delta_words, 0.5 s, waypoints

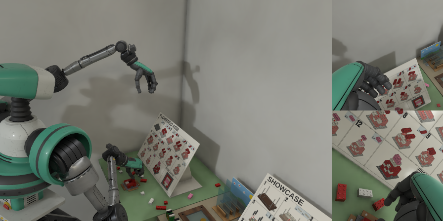R -124 829 1122, 12 99 10, 87 -15 47, 12, tips 15 28 124, 15 67 126, 6 44 74, -10 40 66, -22 39 59. L -80 378 1146, 5 94 -35, -91 -10 -40, 45, tips 15 -17 124, 21 -77 125, 4 -77 125, -13 -77 122, -28 -80 109. Base. Camera 878, 1 38 92, 100 -3 0

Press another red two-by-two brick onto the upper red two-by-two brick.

R right 1 near 1 tipaway 0 open 2t500497501i500500500m500500500r500500500l500500500 L right 1 down 1 away 1 open 1t500500500i500500500m500500500l500500500 B500500500
